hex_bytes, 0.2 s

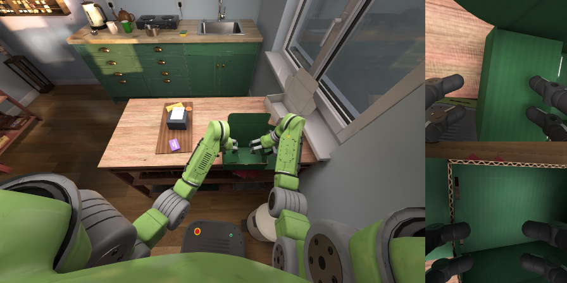R 247 671 401, -30 95 7, -95 -29 -9, 47, tips 18 -31 131, 18 32 130, -18 32 131, -18 -32 131. L 65 647 391, 18 95 25, 97 -22 13, 66, tips 19 41 143, 18 -41 143, -18 -41 143, -18 42 143. Base. Camera 1524, 0 82 57, 100 0 0

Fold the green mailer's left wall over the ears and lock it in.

8008008008008008009B680080080080080080080080080080080080082980282F78980C8F67B0800800800800800800800800800800800800800800800
